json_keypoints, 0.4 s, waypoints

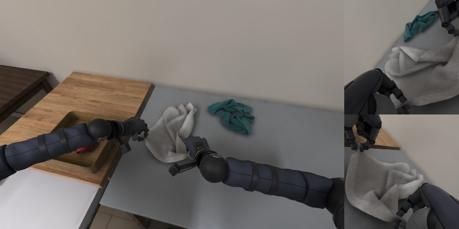R 443 -35 873, 17 5 -98, 95 26 18, 0, tips 16 39 123, 17 56 124, 7 45 63, -10 43 56, -22 42 51. L 504 166 873, 14 -11 -98, -77 61 -18, 0, tips 16 -38 123, 16 -55 124, 7 -45 62, -10 -43 56, -22 -42 51. Base. Head 5 48. Camera 129 7 1452, 67 6 -74, 9 -100 0
{"right": {"points": [422.0, -40.7, 990.7, 433.5, -37.6, 870.9, 452.4, -32.3, 874.5], "thumb": [16.3, 39.3, 123.3], "index": [16.6, 56.1, 124.3], "middle": [6.7, 44.7, 63.0], "ring": [-10.1, 42.7, 55.6], "little": [-22.0, 41.8, 50.6]}, "left": {"points": [487.7, 178.8, 990.8, 496.7, 171.9, 870.9, 512.1, 159.6, 874.4], "thumb": [15.8, -38.3, 123.0], "index": [16.4, -55.2, 124.1], "middle": [6.7, -45.0, 62.5], "ring": [-10.0, -43.1, 55.9], "little": [-21.8, -41.6, 51.1]}, "base": [0.0, 0.0, 0.000], "head": [0.089, 0.838]}

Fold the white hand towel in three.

{"right": {"points": [432.1, -50.8, 1038.2, 454.4, -45.3, 920.0, 473.2, -41.0, 925.4], "thumb": [17.0, 51.4, 118.7], "index": [18.6, 43.0, 119.2], "middle": [6.6, 44.2, 63.4], "ring": [-10.6, 42.2, 56.2], "little": [-21.6, 41.8, 50.5]}, "left": {"points": [489.4, 187.3, 1048.2, 506.9, 172.8, 929.9, 521.8, 160.5, 935.3], "thumb": [16.8, -50.8, 118.4], "index": [18.5, -43.1, 119.4], "middle": [6.7, -45.1, 62.5], "ring": [-10.4, -42.7, 55.9], "little": [-21.4, -41.6, 51.1]}, "base": [-0.1, 0.0, 0.001]}
